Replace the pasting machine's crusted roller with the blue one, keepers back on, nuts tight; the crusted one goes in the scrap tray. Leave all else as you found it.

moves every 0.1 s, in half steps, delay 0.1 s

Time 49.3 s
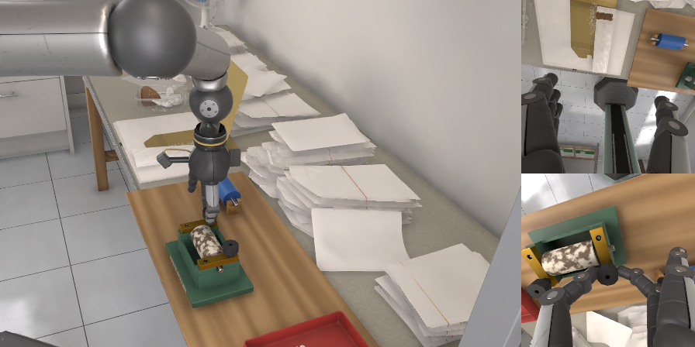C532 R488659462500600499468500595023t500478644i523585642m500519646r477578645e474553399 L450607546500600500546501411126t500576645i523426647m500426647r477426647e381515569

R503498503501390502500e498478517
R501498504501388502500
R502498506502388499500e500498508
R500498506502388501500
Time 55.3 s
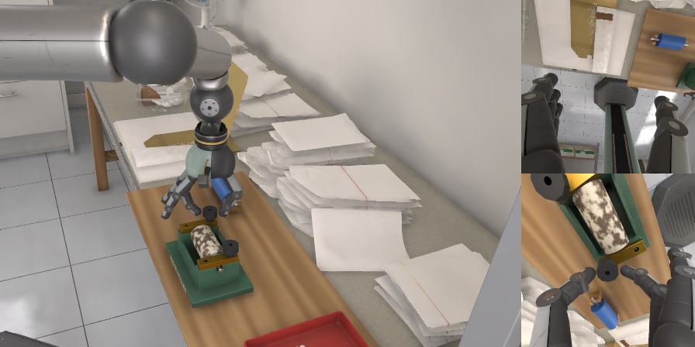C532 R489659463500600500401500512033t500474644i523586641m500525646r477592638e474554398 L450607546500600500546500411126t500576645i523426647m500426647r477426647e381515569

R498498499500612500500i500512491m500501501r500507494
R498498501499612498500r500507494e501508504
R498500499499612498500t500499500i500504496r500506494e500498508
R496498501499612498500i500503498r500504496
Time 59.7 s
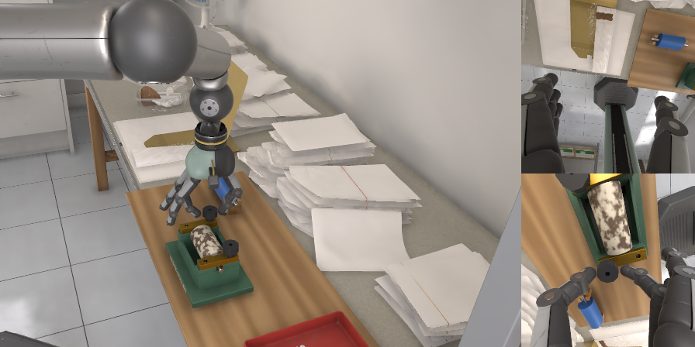C532 R489658462500600500400500503034t500474645i523580644m500525646r477588641e474554398 L450607546500600500546501411126t500576645i523426647m500426647r477426647e381515569

R498498501500610500500t500499500r500508494
R498498499499610498500i500512491r500510492
R496500499499610498500i500509492e501514504
R498498499499612498500t500499500i500508494r500507494e501504504
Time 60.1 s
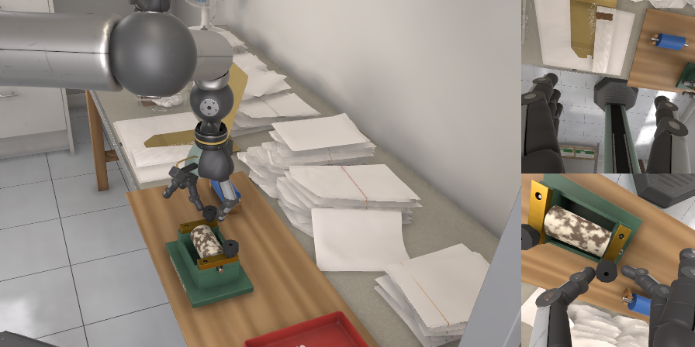C532 R489658462500600500428500569035t500473645i523595635m500526646r477596635e474557397 L450607546499600500546501411126t500576645i523426647m500426647r477426647e381515569

R498498501499610498500e501494510
R498498501500612500500r500504497e500496508
R496498501500612500500
R498498499499612498500t500502500m500498500e501506502
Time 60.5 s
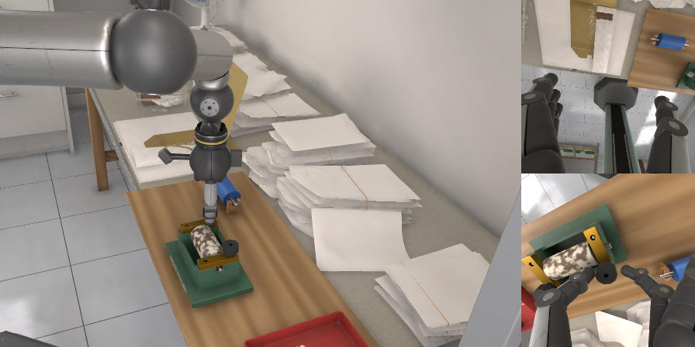C532 R489658462500600500503500600035t500472645i523602629m500526646r477601631e474557397 L450607546499600500546500411126t500576645i523426647m500426647r477426647e381515569

R498498499499610498500t500504500m500496500e501498504
R498498501499606498500t500504500i500500499m500496500e501492504
R498498501499594498500t500504500m500496500
R498498501499562498500t500504500i500501499m500496500
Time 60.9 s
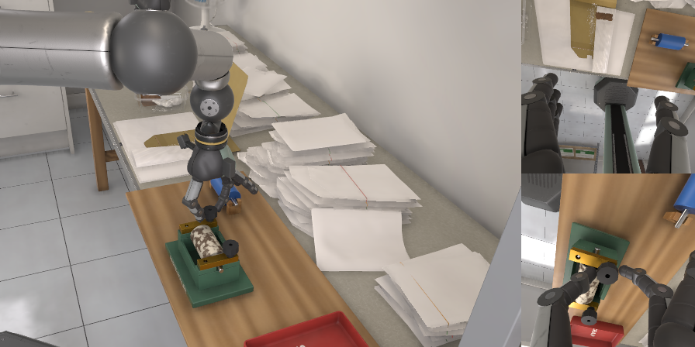C532 R489658462500600500575500566029t500476645i523601630m500522646r477603629e474557397 L450607546499600500546501411126t500576645i523426647m500426647r477426647e381515569

R498498501500498500500t500499500m500499500e501496504
R498498499501442502500t500503499i500500501m500495499r500498502e500486508
R498498499500408500500t500507498i500495504m500490497r500494505
R498498501500394500500t500511497i500494505m500485495
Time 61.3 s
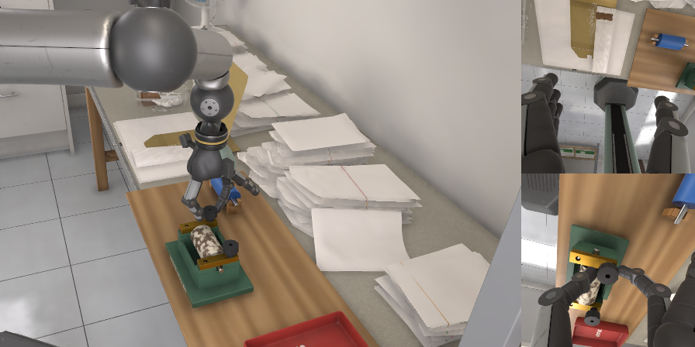C532 R489658462500600500567500575026t500477645i523603629m500520646r477602630e474556397 L450607546499600500546501411126t500576645i523426647m500426647r477426647e381515569

R498498501501390502500i500494505r500494505e500484508
R498498501501388502500t500511497i500494505m500485495r500494505
R498498501501388502500i500494505m500486495r500494505
R498498501501390502500i500493505r500493505
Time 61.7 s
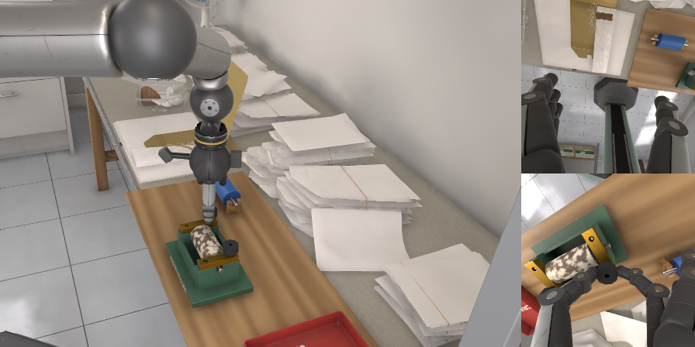C532 R488658462500600500488500599023t500478645i523595635m500518646r477595636e474553398 L450607546500600500546501411126t500576645i523426647m500426647r477426647e381515569

R498498501500392500500i500493504
R498498501502388499500i500494504e498480515
R501498502501388502500i500494504r500498501
R499498502501390502500i500494503r500497501
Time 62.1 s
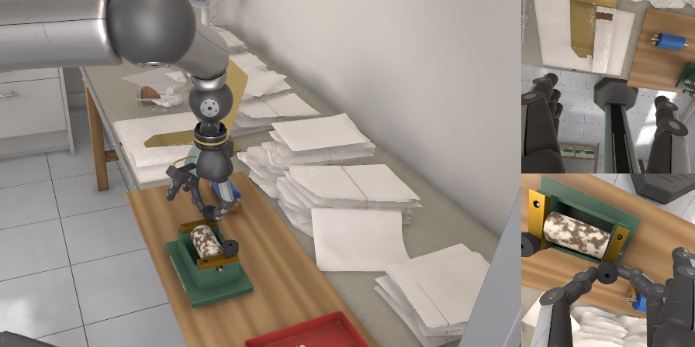C532 R488658462500600500418500558022t500478645i523587641m500518646r477589640e473549400 L450607546499600500546501411126t500576645i523426647m500426647r477426647e381515569

R499498502501390502500i500497502r500497502e500496508
R499498504501388502500i500498501r500496502e502508501
R497498505502388501500i500498501r500496502
R497498505502390501500i500499500r500498501e501506504
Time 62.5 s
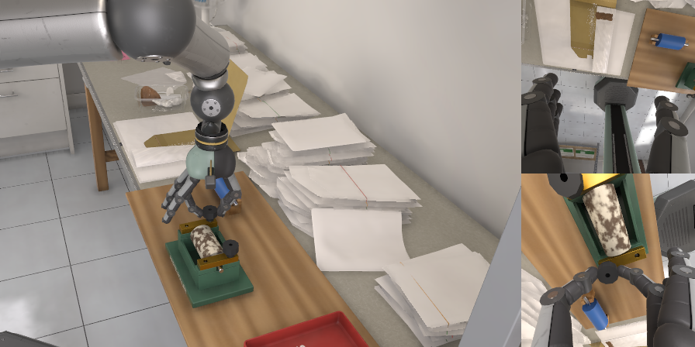C532 R489658462499600500402499478022t500479645i523583643m500519646r477584642e473548401 L450607546500600500546501411126t500576645i523426647m500426647r477426647e381515569

R497498505500388500500i500499500m500485494r500497501
R495498504500392500500t500506498m500490496r500498501e500498508
R495498504501406502500t500501499m500497499r500499500
R495498504501438502500t500499500m500499500r500502499e503514495
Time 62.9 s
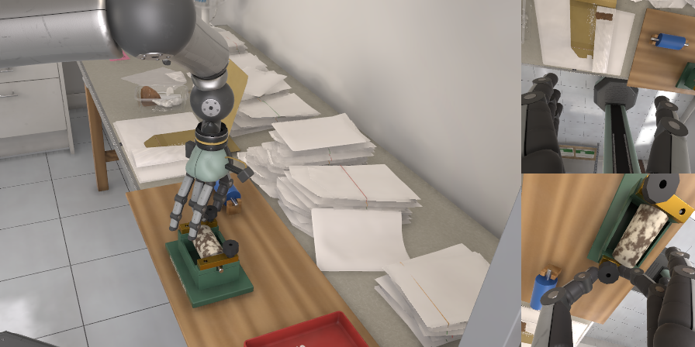C532 R489658462500600500450500413023t500479644i523581644m500520646r477581644e473547401 L450607546499600500546501411126t500576645i523426647m500426647r477426647e381515569

R495498504500502500500t500499500m500499500
R496500501499558498500t500498500m500499499
R498498501499590498500t500498500m500500499
R498498501501604498500t500496500m500502499
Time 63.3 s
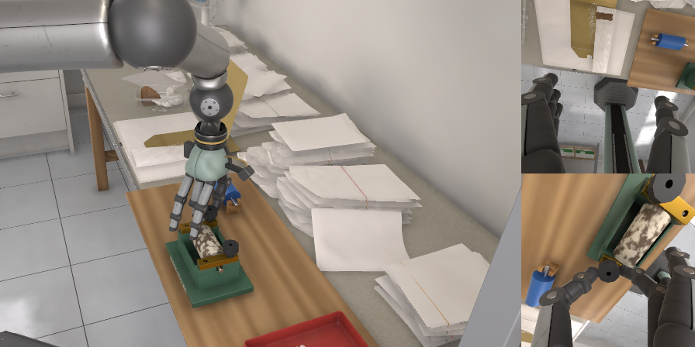C532 R488658462500600500439500420027t500477644i523581644m500522647r477583643e474550400 L450607546500600500546501411126t500576645i523426647m500426647r477426647e381515569

R498498501499610498500t500496500m500503500e502514499
R498498499500610500500i500502499r500501499
R498498501499612498500i500511494r500510494e502514499
R498500499499610498500i500515491r500513491
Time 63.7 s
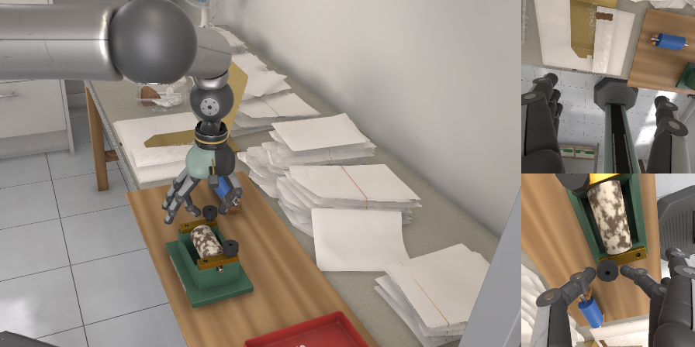C532 R489658462500600500400500492033t500474644i523582643m500525646r477584642e474554398 L450607546500600500546500411126t500576645i523426647m500426647r477426647e381515569

R498498501499610498500t500499500i500513491m500501500r500515490
R498498499500610500500i500508493r500510492e501516502
R498498499500610500500i500507494r500507495e501502502
R498498501499612498500i500506495e501496504
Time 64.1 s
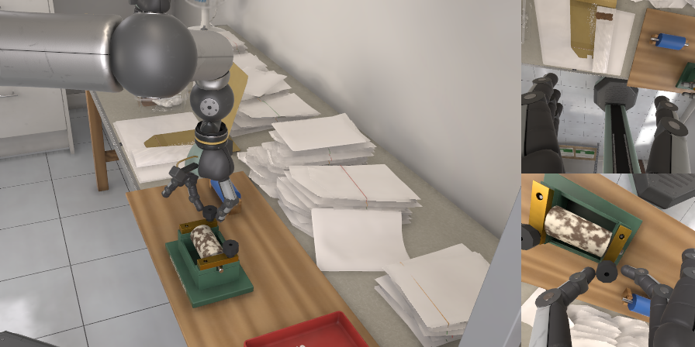C532 R489658462500600500428500569035t500473645i523597634m500526646r477600632e474557397 L450607546499600500546501411126t500576645i523426647m500426647r477426647e381515569

R496498501499610498500r500504496e501496510
R496498501499610498500
R498498499499608498500i500501499e501502502
R498500499499610498500t500502500m500498500r500503497e501496502
